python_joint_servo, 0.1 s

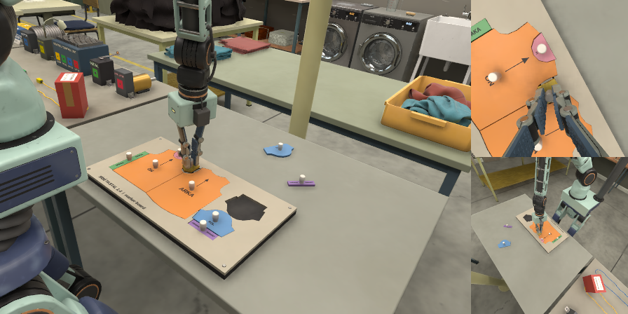R joints 26 42 21 129 -36 11 -50, 408 -17 39, 7 11 -99, 97 -26 4, 12. Torso joints 388. Base. Camera -113 -548 498, 68 51 -52, 63 -77 7
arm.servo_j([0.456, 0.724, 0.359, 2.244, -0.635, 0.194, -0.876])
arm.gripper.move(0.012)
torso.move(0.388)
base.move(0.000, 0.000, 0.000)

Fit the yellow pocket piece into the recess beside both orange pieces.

arm.servo_j([0.451, 0.729, 0.350, 2.243, -0.638, 0.187, -0.874])
arm.gripper.move(0.000)
